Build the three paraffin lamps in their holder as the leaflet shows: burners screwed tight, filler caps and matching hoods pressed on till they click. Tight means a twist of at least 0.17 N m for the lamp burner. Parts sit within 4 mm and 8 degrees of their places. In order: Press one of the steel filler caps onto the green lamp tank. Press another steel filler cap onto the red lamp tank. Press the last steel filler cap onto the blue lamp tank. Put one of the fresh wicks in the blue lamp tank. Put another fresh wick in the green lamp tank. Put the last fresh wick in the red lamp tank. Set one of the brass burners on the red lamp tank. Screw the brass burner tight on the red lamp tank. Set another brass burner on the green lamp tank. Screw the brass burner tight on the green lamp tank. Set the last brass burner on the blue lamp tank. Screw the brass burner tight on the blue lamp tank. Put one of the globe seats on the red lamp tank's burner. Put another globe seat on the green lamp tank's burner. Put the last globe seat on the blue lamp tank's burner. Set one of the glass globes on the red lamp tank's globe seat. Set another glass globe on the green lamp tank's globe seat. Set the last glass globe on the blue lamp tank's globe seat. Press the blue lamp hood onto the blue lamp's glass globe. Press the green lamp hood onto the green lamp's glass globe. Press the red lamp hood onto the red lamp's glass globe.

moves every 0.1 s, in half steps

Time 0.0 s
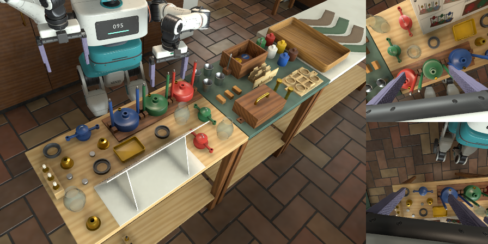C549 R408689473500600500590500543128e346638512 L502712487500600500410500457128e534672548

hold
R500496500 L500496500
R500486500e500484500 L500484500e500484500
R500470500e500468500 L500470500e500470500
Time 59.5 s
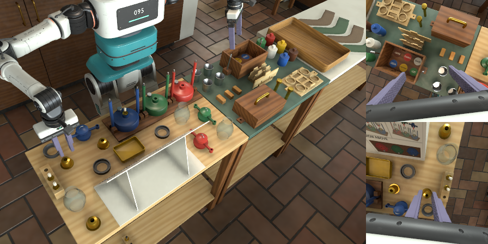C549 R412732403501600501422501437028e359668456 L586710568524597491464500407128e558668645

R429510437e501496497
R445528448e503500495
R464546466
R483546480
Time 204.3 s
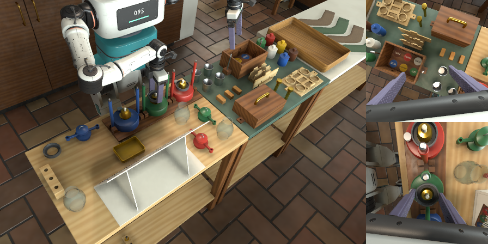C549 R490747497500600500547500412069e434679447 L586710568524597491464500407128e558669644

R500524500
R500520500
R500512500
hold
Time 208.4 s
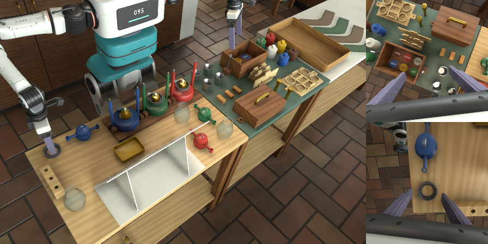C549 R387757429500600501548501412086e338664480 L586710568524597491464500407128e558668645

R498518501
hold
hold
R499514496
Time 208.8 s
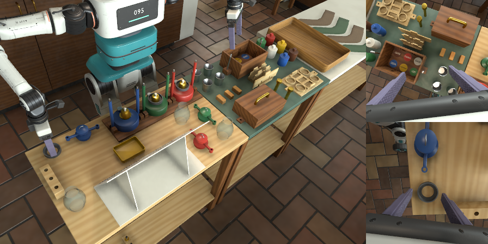C549 R387759429500600500548500412086e339664479 L586710568524597491464500407128e558668645

R500528494
R501534497
R500530500
R500518500
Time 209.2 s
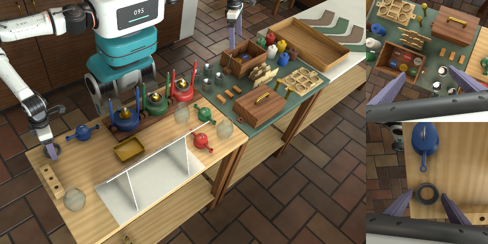C549 R387766428500600500548500412086e340665476 L586710568524597491464500407128e558668645

hold
hold
R500498500500500500479
hold
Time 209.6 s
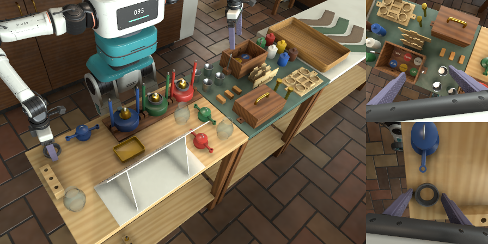C549 R387766428500600500548500412085e340665476 L586710568524597491464500407128e558668645

R500500500
hold
hold
hold
R500486500
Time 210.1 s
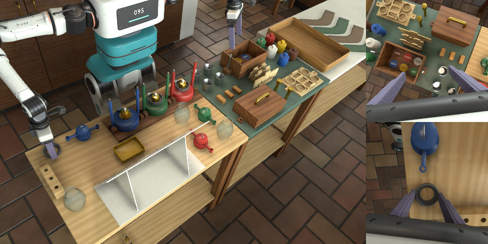C549 R387766428500600501548501412068e340665476 L586710568524597491464500407128e558668645

R500466500
R500438500
R500416500
R505402503e485500526
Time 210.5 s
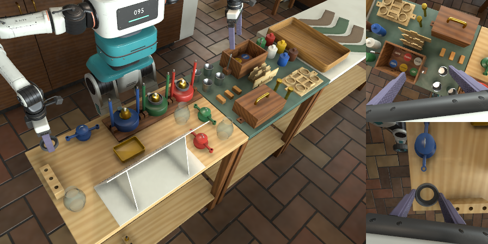C549 R387750428500600500548500412068e338663480 L586710568524597491464500407128e558668645

R511398507500500500500e491506518
R524402515
R542412524
R560426535
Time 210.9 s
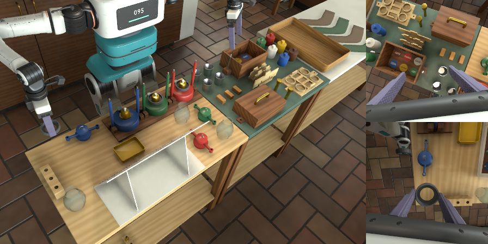C549 R394730432500600499548499412068e337664483 L586710568524597491464500407128e558668644

R573440543
R581454549
R586464552
R587470554
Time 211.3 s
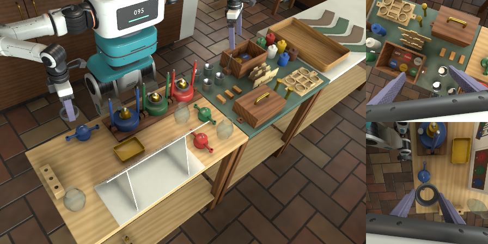C549 R412720444500600499548500412068e342665473 L586710568524597491464500407128e558668644

R586470552
R588468551
R589468553
R587470554e583492433 Le500502500
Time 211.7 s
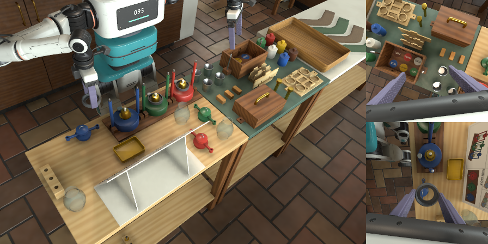C549 R431713455500600499548500412068e357666458 L586710568524597491464500407128e558668644

R586470552e591486437
R586476552e602482444
R586486550
R574508545
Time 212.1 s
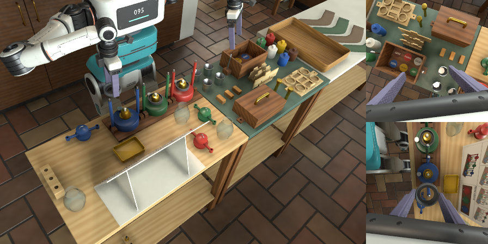C549 R450709467499600499548500412068e379662445 L586710568524597491464500407128e558668644

R559532538
R540562525
R523584513
R511594507
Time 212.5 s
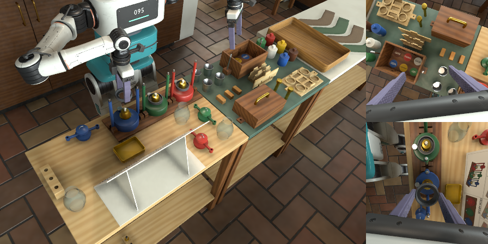C549 R458724472499600500548500412068e390667442 L586710568524597491464500407128e558668644

R503590503
R500566500
R499540498
R500520500e496502501
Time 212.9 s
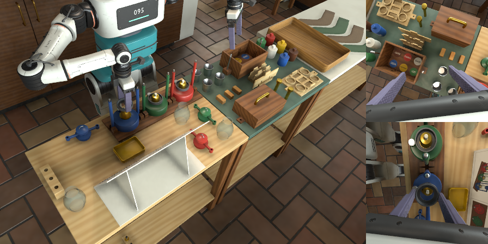C549 R458737472500600500548500412068e389675443 L586710568524597491464500407128e558668645

hold
hold
hold
R499508496
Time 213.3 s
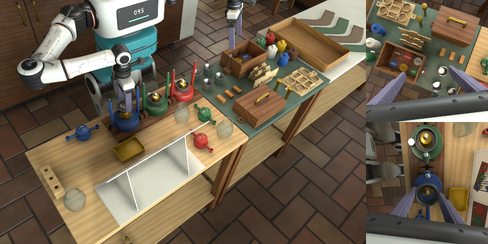C549 R458737472500600500548500412068e389674442 L586710568524597491464500407128e558668644

R498520494
R499534496
R499542498
R500540500
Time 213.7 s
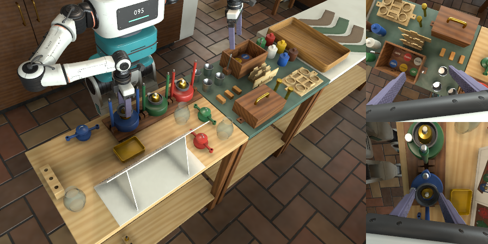C549 R458745471500600500548500412068e388677443 L586710568524597491464500407128e558668644

R500532500
R500524500
R500520500
R500512500
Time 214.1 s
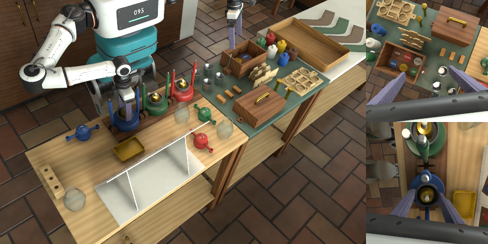C549 R458750471500600500548500412068e388680443 L586710568524597491464500407128e558668644

hold
hold
R500500500500500500515
hold
hold
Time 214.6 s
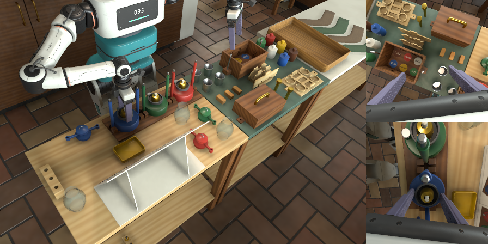C549 R458750471500600500548500412076e388680444 L586710568524597491464500407128e558668644

hold
hold
hold
R500486500
R503470503
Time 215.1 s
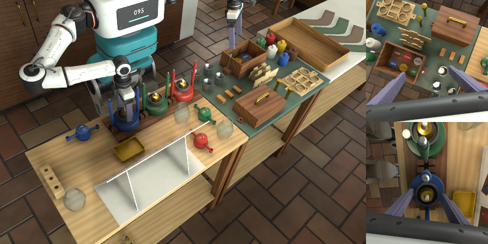C549 R458748471500600500548500412083e388679443 L586710568524597491464500407128e558668644

R512452511
R523440520
R543448534
R561462545500502500496e591484487
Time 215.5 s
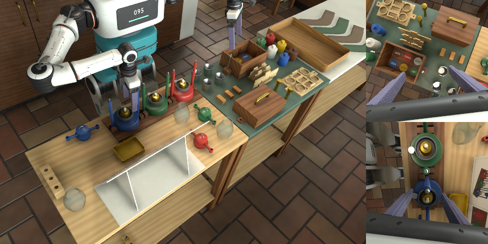C549 R465737477500600500548500412083e397676441 L586710568524597491464500407128e558668644

R576472545500514500500
R586478539500532500489
R593480528500554500500
R595480515500570500495
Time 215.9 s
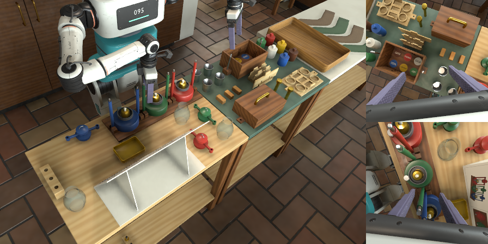C549 R484732485499600500519500402067e421674442 L586710568524597491464500407128e558668644

R592482506501580497500
R590482498501584497500
R588482492499584498500
R589484488497582499500
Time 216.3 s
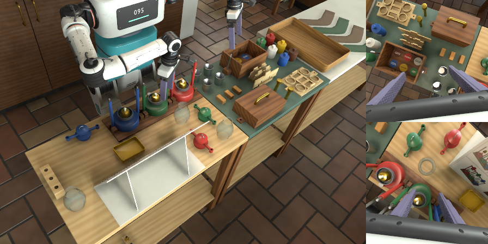C549 R504728485499600500457500410067e438672447 L586710568524597491464500407128e558668644

R587488482499574498500
R580498480499562498500
R562520484499542498500
R542538488499524496500
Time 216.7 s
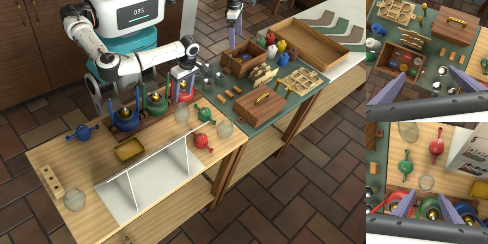C549 R520729482499600501424500435067e450670454 L586710568524597491464500407128e558668644

R521542493499512496500
R507534496
R501518497
R499506498
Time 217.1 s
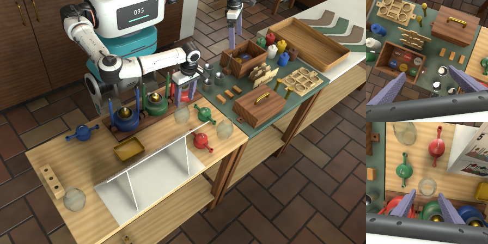C549 R522735481500600500422500437067e451674455 L586710568524597491464500407128e558668644

hold
hold
R501508497
R501516497
R501528497
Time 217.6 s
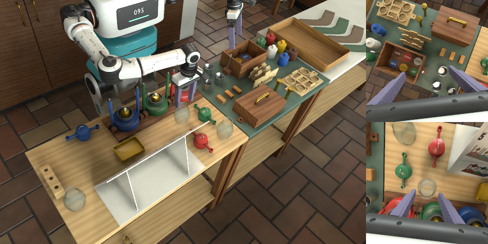C549 R522737481500600500422500437067e451675455 L586710568524597491464500407128e558668645

R502536499
R500530500
R500520500
R500510500
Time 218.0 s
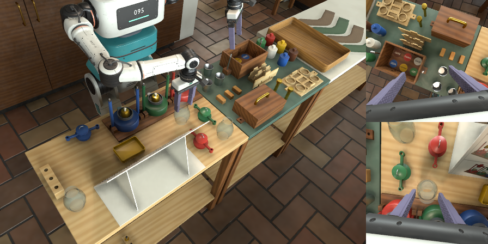C549 R522743480500600500422500437067e451678456 L586710568524597491464500407128e558668645

hold
hold
R500500500500500500477
hold
hold
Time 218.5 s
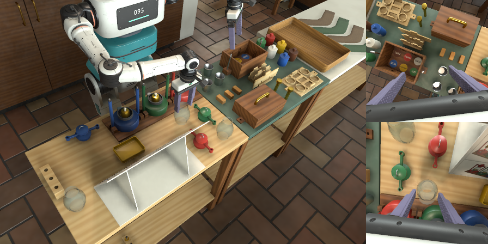C549 R522744480500600500422500437054e451678456 L586710568524597491464500407128e558668645

hold
hold
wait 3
R500484500
R501466502
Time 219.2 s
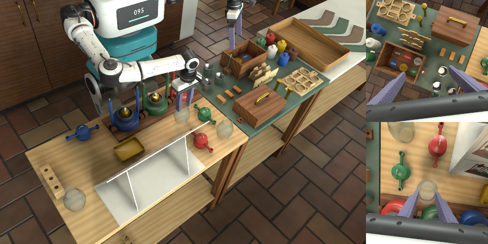C549 R522743480500600500422500437048e451677456 L586710568524597491464500407128e558668645

R504438511
R509416522
R517412541
R526420559
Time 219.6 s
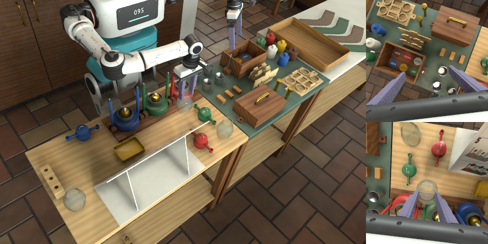C549 R524726486500600500422501437048e455669458 L586710568524597491464500407128e558668644

R531434574
R530448587500502500500
R518460595e541454548
R504464597e531450543
